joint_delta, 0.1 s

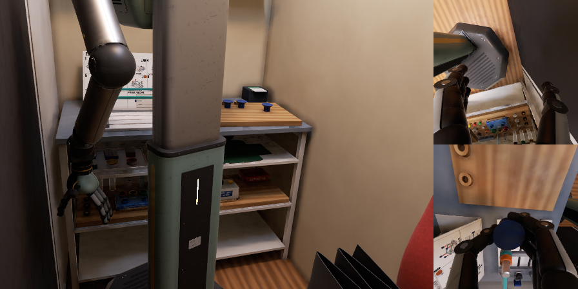R joints 91 63 -116 98 -65 -3 -40, 472 -406 982, -1 0 -100, -96 27 1, 24, tips 0 -19 144, 23 12 145, 0 23 147, -23 13 145. L joints -48 1 0 95 0 -47 -131, 74 250 670, 0 2 -100, 66 75 2, 126, tips 0 76 145, 23 -74 147, 0 -74 147, -23 -74 147. Torso joints 910. Base. Camera -929 575 1301, 71 -61 -35, -63 -78 6

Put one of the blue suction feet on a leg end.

R530428516502452532521485t500510497i500499499m500484495r500499500 L499500500502500499500500 T499 B500500500
